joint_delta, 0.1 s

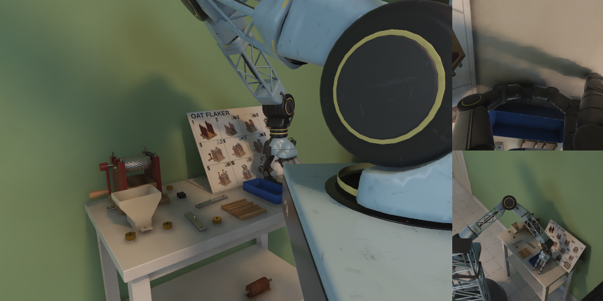R joints 52 61 -47 98 57 49 96, 129 -685 805, -1 1 -100, -75 67 1, 16, tips 0 -22 157, 30 116 165, 0 17 160, -30 115 165. Torso joints 507. Base. Camera 216 295 1155, 9 -97 -22, -100 -9 -4

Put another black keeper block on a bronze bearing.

R500486499506499502493484t500512494i500495504m500481489r500492505
